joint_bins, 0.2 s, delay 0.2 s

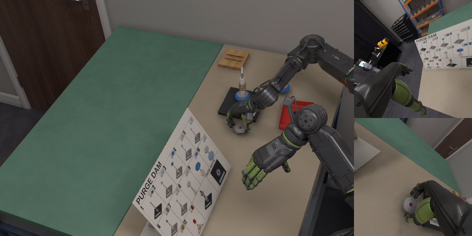R joints 72 77 -78 117 46 -83 88, 451 -421 33, 0 0 -100, 70 -71 0, 52, tips 15 13 125, 24 81 126, 6 79 126, -10 40 66, -21 39 60. L joints 114 21 -70 81 -105 103 -124, 525 75 364, 0 0 -100, -100 0 0, 96, tips 15 12 123, 21 -106 124, 4 -106 125, -13 -107 122, -28 -104 102. Torso joints 397. Base. Camera 838 887 1459, -8 -71 -70, -97 21 -10

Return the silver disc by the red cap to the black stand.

128 128 128 128 128 129 128 101 128 130 128 128 125 128 128 126 128 128 128 128 128 128 128 128 128 128 128 128 128 128 255 128 128 128 128 128 128 128 128 128 128 128 128 128 128 128 128 128 128 128
